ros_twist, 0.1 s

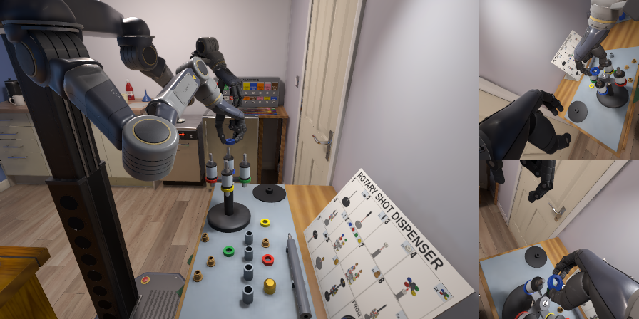R 428 6 301, 0 0 -100, 88 47 0, 25, tips 15 25 124, 25 64 126, 6 65 125, -10 43 56, -22 41 51. L 411 203 373, 0 0 -100, -83 56 0, 44, tips 15 -17 124, 24 -76 125, 6 -76 125, -10 -40 66, -22 -39 59. Base. Camera 485 -734 565, -3 91 -42, 100 4 0

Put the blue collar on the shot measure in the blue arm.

right_twist: {linear: {x: -0.016, y: 0.027, z: -0.047}, angular: {x: 0.00, y: 0.00, z: 0.00}}
right_gripper: {position: 0.010}
right_thumb: {thumb_x: 0.000, thumb_y: 0.000, thumb_z: 0.000}
right_index: {index_x: 0.000, index_y: 0.000, index_z: 0.000}
right_middle: {middle_x: 0.000, middle_y: 0.000, middle_z: 0.000}
right_ring: {ring_x: 0.000, ring_y: 0.000, ring_z: 0.000}
right_little: {little_x: 0.000, little_y: 0.000, little_z: 0.000}
left_twist: {linear: {x: 0.000, y: 0.000, z: 0.000}, angular: {x: 0.00, y: 0.00, z: 0.00}}
left_gripper: {position: 0.044}
left_thumb: {thumb_x: 0.000, thumb_y: 0.000, thumb_z: 0.000}
left_index: {index_x: 0.000, index_y: 0.000, index_z: 0.000}
left_middle: {middle_x: 0.000, middle_y: 0.000, middle_z: 0.000}
left_ring: {ring_x: 0.000, ring_y: 0.000, ring_z: 0.000}
left_little: {little_x: 0.000, little_y: 0.000, little_z: 0.000}
cmd_vel: {linear: {x: 0.000, y: 0.000}, angular: {z: 0.00}}
